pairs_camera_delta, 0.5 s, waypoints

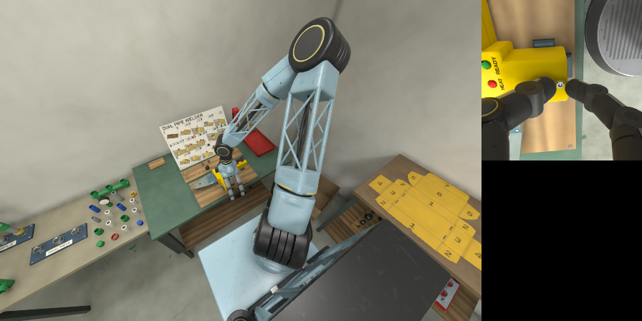R -67 119 937, 2 68 74, 45 65 -61, 9, tips 0 -18 175, 30 116 163, 0 14 177, -30 116 164. Base. Camera 876, 0 -63 -77

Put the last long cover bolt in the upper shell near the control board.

position x=+0 y=-10 z=-10 grip=+5 thumb thumb_x=+0 thumb_y=-3 thumb_z=+0 index index_x=+0 index_y=+2 index_z=+0 middle middle_x=+0 middle_y=+3 middle_z=+0 ring ring_x=+0 ring_y=+0 ring_z=+0 | base forward=+0 left=+0 turn_left=+0.0
